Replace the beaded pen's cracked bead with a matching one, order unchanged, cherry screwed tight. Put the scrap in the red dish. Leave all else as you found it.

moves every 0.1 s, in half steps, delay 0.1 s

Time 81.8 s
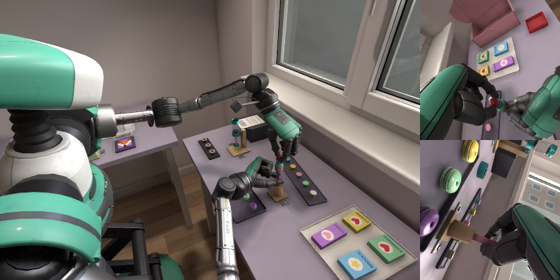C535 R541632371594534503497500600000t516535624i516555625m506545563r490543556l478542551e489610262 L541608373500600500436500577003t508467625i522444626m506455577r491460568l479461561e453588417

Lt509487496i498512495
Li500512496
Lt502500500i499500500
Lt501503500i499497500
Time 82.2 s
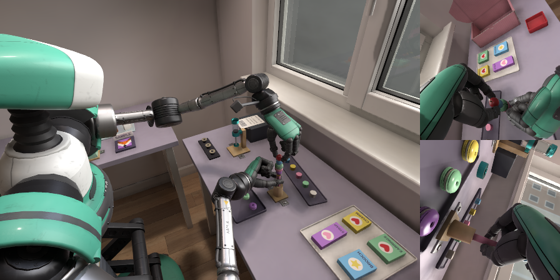C535 R541632371594534503497500600000t516535624i516555625m506545563r490543556l478542551e489610262 L541608373500600500436500577005t515469625i516441626m506455577r491460568l479461561e453588417

Lt501505500i499496500
Lt498504499i501497499
Lt492501500i507499500
Lt487496500i511503500
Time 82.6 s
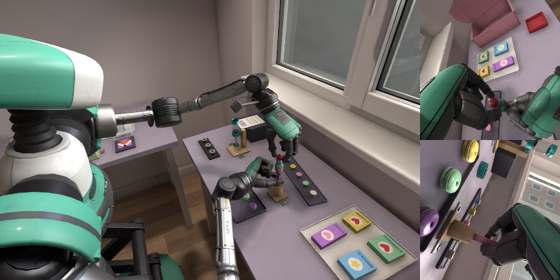C535 R541632371594534503497500600000t516535624i516555625m506545563r490543556l478542551e489610262 L541608373500600500436500577012t515473624i516438625m506455577r491460568l479461561e453588418

Lt488493500i512506500
Lt494492499i507507499
Lt502491499i499509498
Lt508489499i494512497
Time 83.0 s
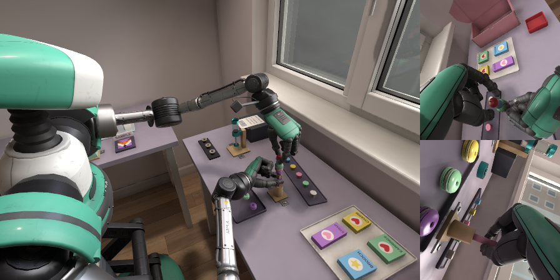C535 R541632371594534503497500600000t516535624i516555625m506545563r490543556l478542551e489610262 L541608373500600500436500577002t502466624i529444625m506455577r491460568l479461561e453588418

Lt510489498i493512496
Lt510493499i495509497
Lt511494499i496508497
Lt511493498i496508496
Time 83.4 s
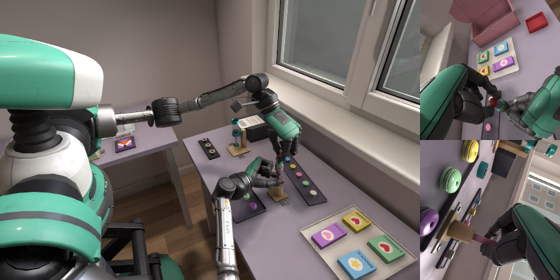C535 R541632371594534503497500600000t516535624i516555625m506545563r490543556l478542551e489610262 L541608373500600500436500577000t504464624i525446625m506455577r491460568l479461561e453588418

Lt510492498i495509496
Lt510490497i495510495
Li496510495
Lt509488496i497511496
